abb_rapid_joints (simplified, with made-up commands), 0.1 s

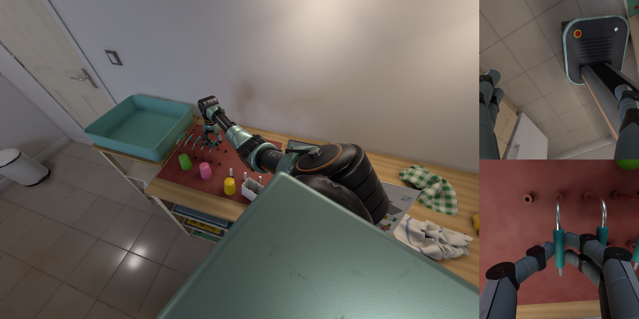R joints 42 23 53 19 -95 -36, 604 -447 969, 4 1 -100, 92 38 4, 8, tips 0 -13 146, 12 12 147, -12 12 147. L joints -50 14 133 11 -85 90, 146 259 867, -5 -4 -100, -15 -99 4, 126, tips 0 75 145, 12 -74 147, -12 -74 147. Torso joints 846. Base. Head -50 51. Camera 101 -59 1602, 40 -48 -78, -77 -64 0
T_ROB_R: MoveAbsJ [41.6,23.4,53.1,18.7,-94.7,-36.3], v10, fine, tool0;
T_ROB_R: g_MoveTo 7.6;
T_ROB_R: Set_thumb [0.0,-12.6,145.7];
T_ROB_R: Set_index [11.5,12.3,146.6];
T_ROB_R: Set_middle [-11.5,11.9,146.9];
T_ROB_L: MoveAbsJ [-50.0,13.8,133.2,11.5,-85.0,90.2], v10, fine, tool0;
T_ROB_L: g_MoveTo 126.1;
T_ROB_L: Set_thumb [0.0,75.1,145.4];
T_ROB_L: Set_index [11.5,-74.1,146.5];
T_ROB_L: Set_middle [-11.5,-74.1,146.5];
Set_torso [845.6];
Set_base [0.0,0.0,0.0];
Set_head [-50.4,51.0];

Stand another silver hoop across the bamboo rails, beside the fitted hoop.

T_ROB_R: MoveAbsJ [41.6,23.4,53.3,18.8,-94.8,-36.2], v10, fine, tool0;
T_ROB_R: g_MoveTo 0.0;
T_ROB_R: Set_thumb [0.0,-1.1,140.7];
T_ROB_R: Set_index [11.5,4.3,143.6];
T_ROB_R: Set_middle [-11.5,2.0,143.0];
T_ROB_L: MoveAbsJ [-50.0,13.9,133.2,11.5,-85.0,90.3], v10, fine, tool0;
Set_head [-50.3,51.0];
